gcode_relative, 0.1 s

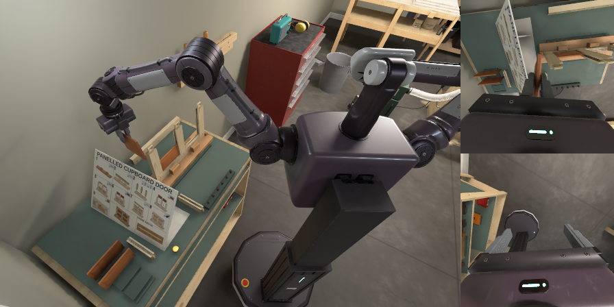R 430 -275 330, 0 0 -100, 0 -100 0, 110. L 207 717 394, 3 -1 -100, 75 -66 3, 13. Base. Camera -410 361 1050, 64 -4 -76, 0 -100 5

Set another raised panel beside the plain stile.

T2 G91 G1 X16.3 Y-8.3 Z1.0 A-0.1 B-0.9 C-4.1 S0.3
